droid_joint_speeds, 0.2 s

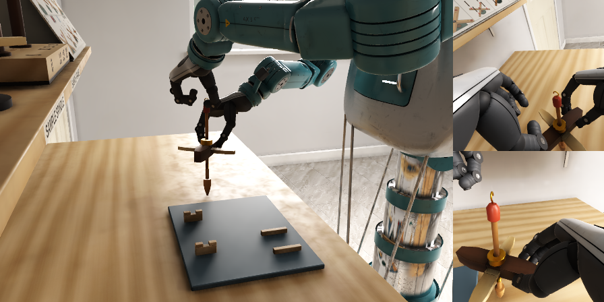R joints 9 36 -40 118 -4 -57 101, 447 -142 113, 32 56 -77, 86 -51 -1, 19, tips 15 29 124, 23 63 126, 6 63 125. L joints 70 18 -77 84 71 -50 29, 485 -67 209, -26 -30 -92, -76 65 0, 15, tips 18 -26 106, 17 -68 107, 7 -44 74. Torso joints 399. Base. Camera 582 716 388, -18 -93 -33, -98 19 1

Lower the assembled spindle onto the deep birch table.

[-0.07, -0.04, -0.01, -0.20, -0.08, 0.23, 0.03, 0.95, 0.000, 0.000, 0.000, 0.000, 0.000, 0.000, 0.000, 0.000, 0.000, -0.29, 0.06, 0.30, -0.23, 0.72, 0.21, -0.46, 0.84, 0.000, 0.000, 0.000, 0.000, 0.000, 0.000, 0.000, 0.000, 0.000, -0.001, 0.000, 0.000, 0.00]
